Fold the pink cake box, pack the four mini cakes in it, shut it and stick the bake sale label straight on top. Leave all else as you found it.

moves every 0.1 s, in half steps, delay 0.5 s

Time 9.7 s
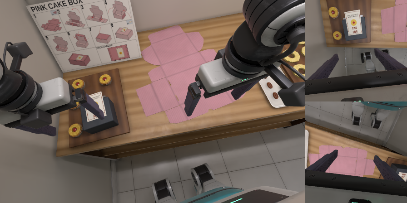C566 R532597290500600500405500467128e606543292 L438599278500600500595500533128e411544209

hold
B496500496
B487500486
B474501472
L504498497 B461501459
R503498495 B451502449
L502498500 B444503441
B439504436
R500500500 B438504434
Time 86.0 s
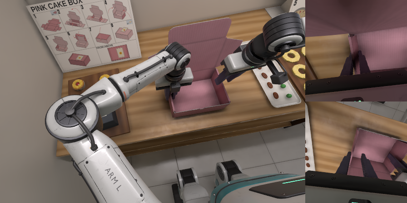C566 R555629326488598519404494472036e637557307 L506652321496600499599504516016e457566270

R436502473525484523500
R438502473525486521500
R436504475525486521500
R432510477523486519500
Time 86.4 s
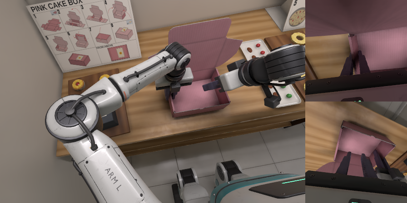C566 R540628319468588536411485458036e634557307 L506652321495600499599505516016e457566270

R424520480516488516500
R432522488512492510500
R463514495
hold
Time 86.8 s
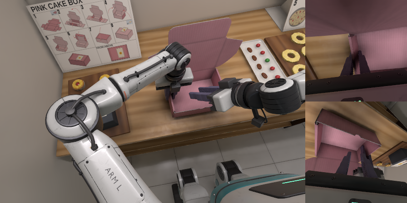C566 R527628314452575545418481446036e629560308 L506652321495600499599505516016e457566270

R500502502500500502500
R500502502
hold
R500500502
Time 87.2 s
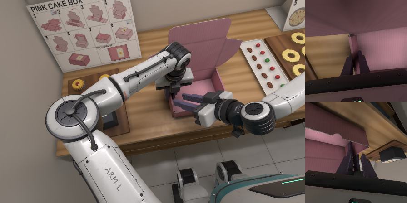C566 R513632309442565549424479438036e618568309 L506652321495600499599505516016e458566270

hold
R498500502 L496510501499500506494
R495502505 L494504499
R495504505498502500500 L493500497499500506494
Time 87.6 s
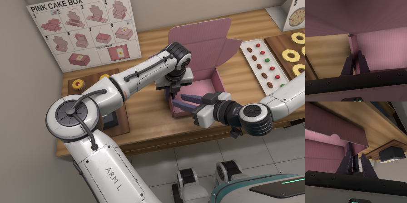C566 R513632309441564550425479438036e617569309 L506652321495600499599505516015e458566270

R496504501 L493498497499500506497
R500504498500500500500 L496498499499500506500
R500508500 L496500501499500506500
R500514502
R502516500 L496502501499500504500
R502516500 L496504499
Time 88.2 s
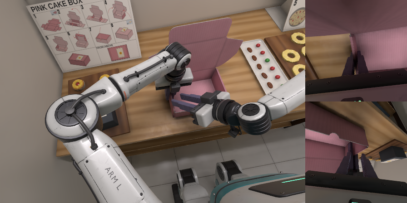C566 R512633310442564550424478439036e616569309 L505651321494600499598506516010e458566270

R502512500 L495504497499500504507
R504512501 L494504499
L492504499
R504514501
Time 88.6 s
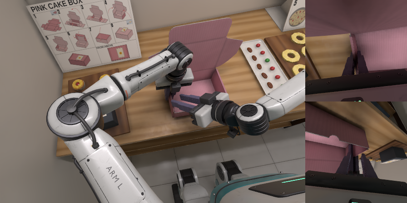C566 R512634310441564550424479438036e616570309 L505651321492600499598508516010e458566271

R504520501 L492506499
R506524501 L492508499
R506530501
R506532501
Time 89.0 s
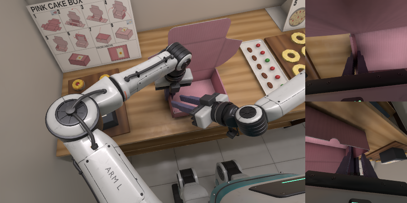C566 R512636310441563550425478438036e616572309 L505652321493600499598507516009e458566270

L492508499
hold
hold
hold
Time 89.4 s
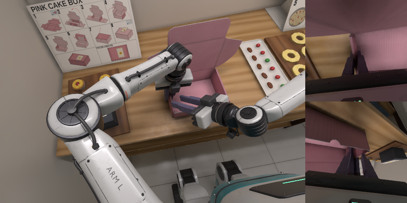C566 R512636310439562550425477438036e617573309 L504652321492600499598508516010e458566270

hold
R506530501
R504524499 L494506499498500502500
R504514499 L498504500500500500500
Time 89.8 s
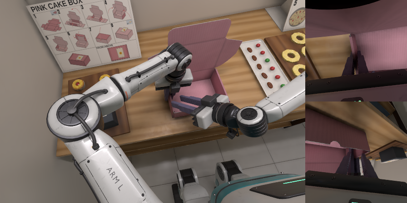C566 R512636310439561550425476438036e618574309 L504652321492600499598508516010e458566270

R514508496 L510502497
R531508490 L527502490
R546510485 L542502486498500502500
R551510487 L548502485
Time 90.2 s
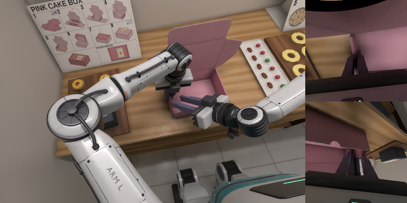C566 R512636310439561550425476438037e618574309 L504652321492600499598508516010e458566270

R551510487 L548502485e529492520
R550510485 L546502485
R539510488 L537502489
R521510495 L517502494
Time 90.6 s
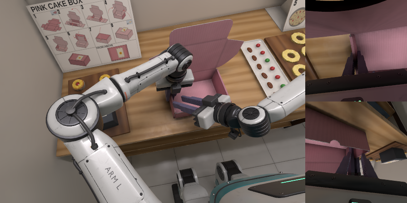C566 R515636309440563550425477438036e619573309 L507652320493600499598507516010e458566271

hold
hold
L500502500498500502526
hold
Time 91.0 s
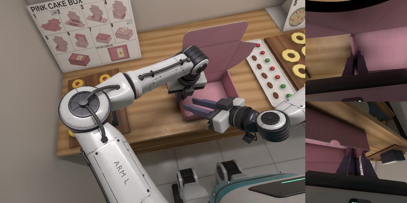C566 R525636306440563550425477438036e627572310 L517652317493600499598507517010e463566274

hold
hold
hold
L498500500500500502500
R502506500 L498492500
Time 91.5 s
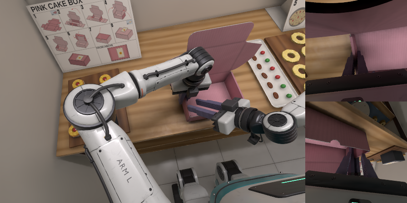C566 R527636306440563550425477438036e629572310 L520652316494600499598507516009e464566275

R504488499 L498454502
R510466501 L500410502
R541456502 L498390500e496448486
R573462504496504499500 L488396498e491448481
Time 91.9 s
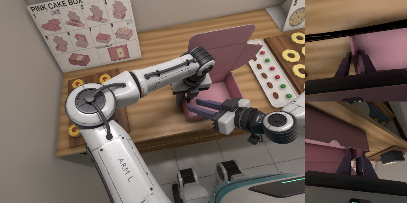C566 R527636306440563550425477438036e629572310 L520652316493600498598507516035e465566275

R576478507486512500500 L451432497500500500500e465468465
R558492512476518501500 L412470494504500499500e440492448
R548496513472522500500 L392498491506500499500e426510436
R548494513470522500500 L390506493508500499500e430516431
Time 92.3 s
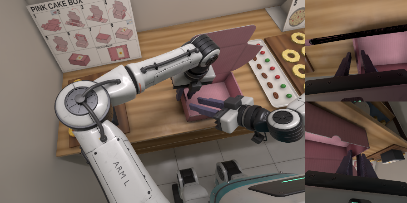C566 R529631306441564550424478438036e630569310 L519639316492600499598508516035e464561274

R550496511470522500500 L391508501508500499500e440516434
R550496513470524500500 L391506514508500501500
R548496511470524500500 L393502529510500501500
R548496511470522500500e545488473 L397500543510500499500
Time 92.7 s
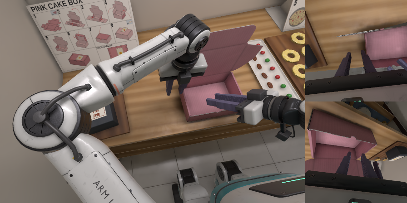C566 R544627308446570546419471449036e646564306 L506627315493600501598507516035e457554266

R548494511472522500500 L400498549510500499500
R548494511472522500500 L400498551510500501500
R548496511470522502500 L400498551510500501500e495504493
R548496509470522502500 L400498551510500501500
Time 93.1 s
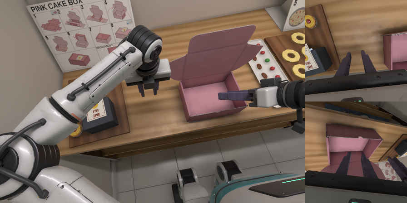C566 R555626310453580538412461472036e658561302 L482628316494599508599505516035e443558251

R548494509470522500500 L400498551510500501500
R548494509472522500500 L402500550510500501500
R548494509472522500500 L408514547508500501500
R548494509470522500500 L421526542506500501500
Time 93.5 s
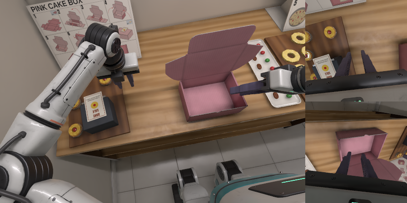C566 R567625313458587525410457499036e670560295 L457627327495599516599502516035e439562245

R546492510470522500500 L453522525
R544492512472522502500
R531494520473524506500
R516498530473524512500 L502498502502500500500
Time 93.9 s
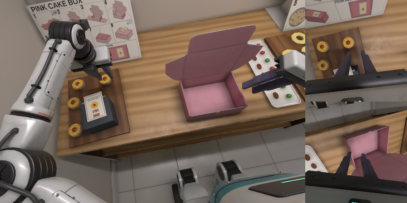C566 R576623315461591514411458521036e675561291 L438627336496598521599500516035e439563246

R509498535476524514500
R507496537478524513500e502508500
R509496535478524513500e498506502
R509496535476524516500e502510500
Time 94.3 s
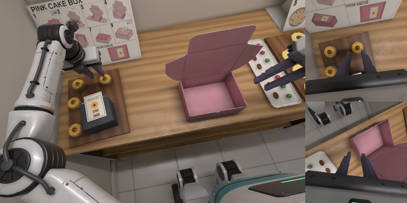C566 R586621318460592500418464544036e680563287 L429631340496597523599500516035e441566250

R507496537476524516500
R507496537478524515500
R507496535478524515500
R509496537476524516500
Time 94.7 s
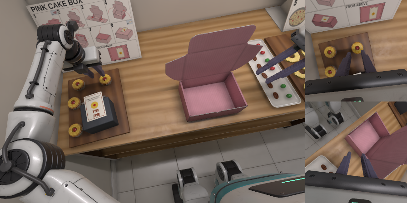C566 R588621325451587491431467565036e681566286 L429631341496597524599500516035e441566250

R509496537476524514500
R507494537476524514500
R507494537478524515500
R510494539478524515500
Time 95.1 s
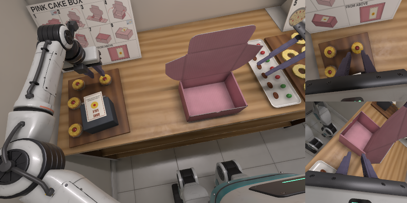C566 R589620333439578486448474581036e681568287 L429631341496597524599500516035e441566250

R510496539476524516500
R507496537478522513500
R505496523487514508500
hold
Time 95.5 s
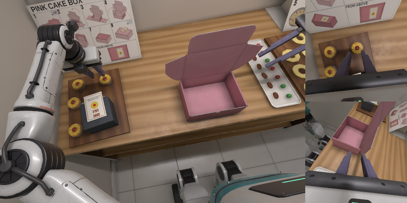C566 R591618341428568484466486593036e680571288 L429631341496597524599500516035e441566250

hold
hold
hold
hold
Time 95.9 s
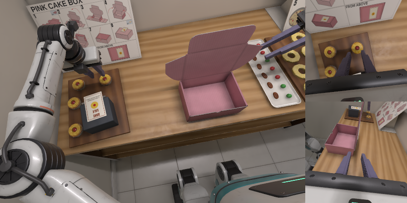C566 R593617349419558486483500598036e678575290 L430631341496597524599500516035e441566250

hold
L502498500
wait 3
L501514504500500500537
L503528508
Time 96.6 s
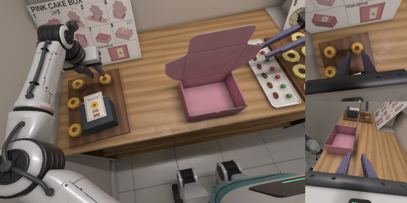C566 R593617350419557487483500599036e678575290 L430631341496597524599500516035e441566250

L505534509
L505534509
L503532510e506508511
L501532508e506508511
L501534508e506512511
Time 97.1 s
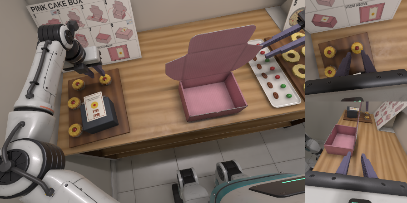C566 R593617349419557487483500599036e678575290 L430632341496597524599500516035e441566250

L499534508e506514511
L499532508e505514509
L499532506e505514509
L499528506e505514507
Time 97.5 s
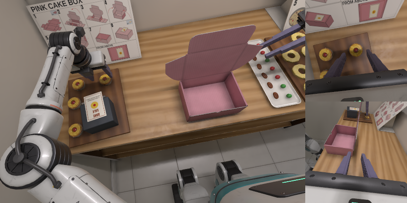C566 R593617349419557487483500599036e678575290 L431639343496597524599500516072e442569253

L499520506e507508505
hold
L500502502
L500500500500498500500
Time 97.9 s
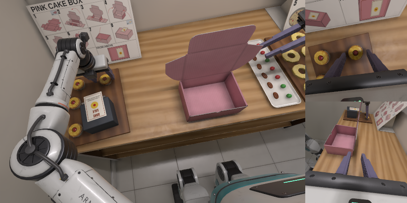C566 R593617350419557487483500599036e678574290 L431646345496597524599500516072e443572255

hold
hold
L498500500500500500477
hold
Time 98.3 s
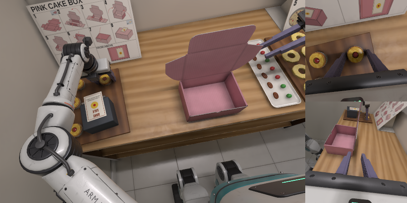C566 R593617350419557487483500599036e678575290 L431651346496597524599500516072e444574256

hold
hold
hold
hold
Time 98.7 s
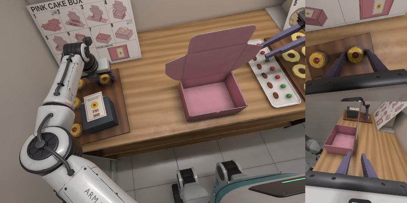C566 R593617350419557487483500599036e678575290 L431651346496597524599500517072e444574256

hold
hold
hold
hold
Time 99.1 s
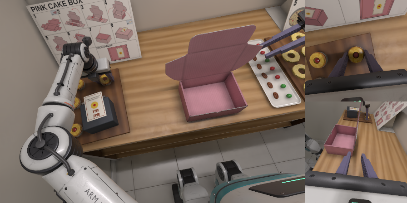C566 R593617350419557487483500599036e678575290 L430651346496597524599500517055e444574257

L500498500
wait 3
L500488500
L500468500
R500500500 L500434500
L502406500
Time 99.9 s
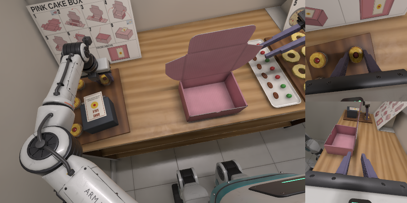C566 R593617350419557487483500599036e678575290 L430651346496597524599500517050e444574257

L511396494
L526408484e493456481
L554444466e483464466
Re502496500 L578480451
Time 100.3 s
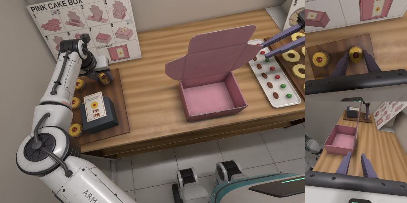C566 R593617350419557487483500599036e678575290 L430643346496597524599500517050e444571256

L589498445
L593502444
L595504444
L595502442
